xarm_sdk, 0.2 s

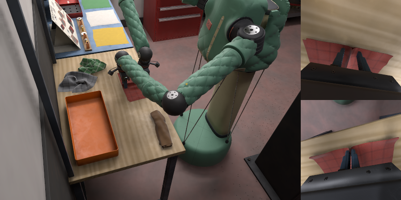R 570 -33 875, 6 0 -100, 0 100 0, 5. L 686 -32 871, -5 0 -100, 0 -100 0, 38. Base. Camera 967 1176 2011, -25 -65 -72, -95 31 5
right.set_servo_cartesian([569.6, -33.2, 875.3, -179.8, 3.3, -179.9])
right.set_gripper_position(42)
left.set_servo_cartesian([685.7, -32.1, 871.4, 179.8, 2.8, 0.1])
left.set_gripper_position(295)
base.move(0.0, 0.0, 0.0)

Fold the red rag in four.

right.set_servo_cartesian([569.4, -33.3, 879.5, -180.0, 4.7, -179.9])
right.set_gripper_position(54)
left.set_servo_cartesian([685.7, -32.1, 872.5, 179.8, 2.8, 0.1])
left.set_gripper_position(351)
